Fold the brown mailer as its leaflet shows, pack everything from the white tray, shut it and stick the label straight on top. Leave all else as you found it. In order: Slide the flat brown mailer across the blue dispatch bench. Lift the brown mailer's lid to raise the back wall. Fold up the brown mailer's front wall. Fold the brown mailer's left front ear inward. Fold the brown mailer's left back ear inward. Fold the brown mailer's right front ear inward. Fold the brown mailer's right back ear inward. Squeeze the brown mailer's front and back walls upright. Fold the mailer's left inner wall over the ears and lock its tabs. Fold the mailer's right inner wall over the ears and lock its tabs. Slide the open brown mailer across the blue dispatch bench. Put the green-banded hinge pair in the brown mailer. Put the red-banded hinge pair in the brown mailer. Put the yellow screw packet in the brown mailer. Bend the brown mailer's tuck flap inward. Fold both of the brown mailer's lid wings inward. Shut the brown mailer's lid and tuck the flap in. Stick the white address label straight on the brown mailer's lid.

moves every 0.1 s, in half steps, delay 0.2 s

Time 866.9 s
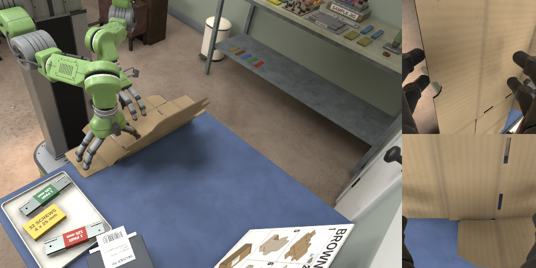C545 R462675389500600500570500571126t518412637i518588638m482588638r482412638e401627435 L468676434545578456556437445102t518558647i518440647m482442647r482558647e442642536

R498520500 L508472499486500486500t500502500i500502500m500502500r500499500
R498518502 L506482497493500491500m500500499
Lt500495500i500504500m500503500r500496500
R496518501i500496503m500495503r500505503 L502500498
Rt500502501i500494503m500494503r500506503 Lt500495500i500506500m500505500r500495500
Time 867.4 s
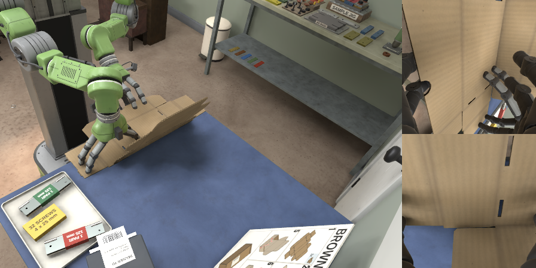C545 R462677389501600499570500571126t518411637i518589637m482589637r482411637e401628435 L469670435555564446546423455099t518559647i518444647m482444647r482556647e444641544

R496518501 Lt500500499i500498500m500497500r500503500
Lr500504499
Ri500495503 L500498498t500501500m500497500
L498488502502502502500r500501499
L495476505501502504500t500497500m500501499r500498500
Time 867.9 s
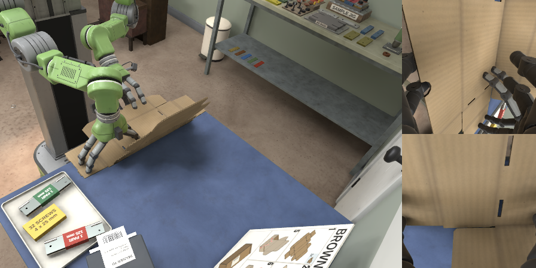C545 R462677389501600499570500571126t518411636i518588637m482588638r482412637e401628435 L469670435555564446546423455096t518556646i518444647m482445647r482555647e444641544

L498466504503500504500t500495500i500504500m500503500r500496500
L504462497505500505500t500495501i500507501m500504501r500494501
L514456484509500507500
L521452475511500511500t500506500i500501500m500498500r500505500
L528456467513498512500i500499500
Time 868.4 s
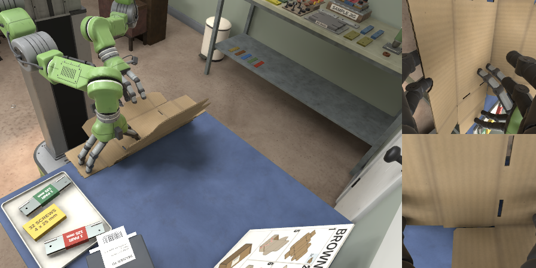C545 R462677389501600499570500571126t518411636i518588637m482588638r482412637e401628435 L469663436552567448548426452091t518551647i518444647m482445647r482551647e443640543

L535464462513500512500t500506499i500499500m500498499r500507499
L540472457511500511500t500504500i500499501m500499500r500505500
L542480455509500511500i500502501m500502500r500503500
L544490455t500503500i500502501m500501501r500504500
L542498457500500500500t500503500m500503501
